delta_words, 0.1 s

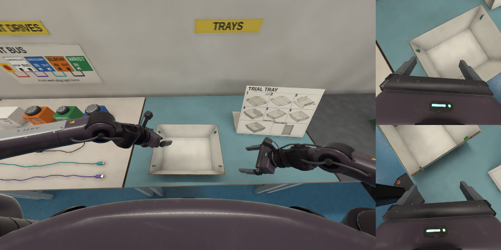R 270 567 213, -50 82 28, 49 0 87, 110. L -135 526 312, 33 82 47, 82 0 -57, 110. Base. Head 0 54. Camera 704, 0 81 59, 100 0 0

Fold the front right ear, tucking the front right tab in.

done
